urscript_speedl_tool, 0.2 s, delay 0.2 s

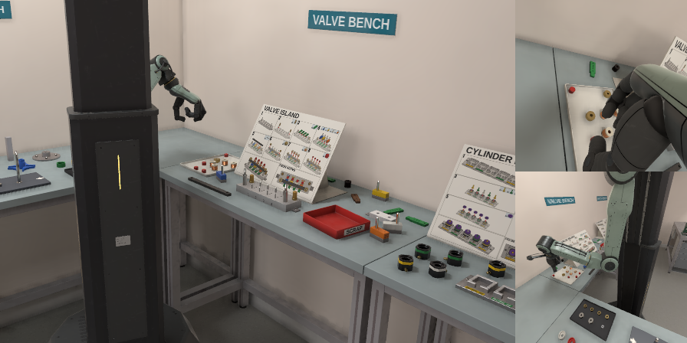R -270 497 2154, -2 100 0, 100 2 7, 17, tips 22 31 129, 23 82 130, 7 52 90, -13 49 80. Base. Camera 666, 1 31 95, 100 -3 0

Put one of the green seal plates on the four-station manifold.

speedl(in_tool([0.055, 0.215, 0.043, 0.02, 0.01, 0.69]), a=5)
rq_move(216)
set_thumb([0.000, 0.000, 0.000])
set_index([0.000, 0.000, 0.000])
set_middle([0.000, 0.000, 0.000])
set_ring([0.000, 0.000, 0.000])
set_base([0.000, 0.000, 0.00])
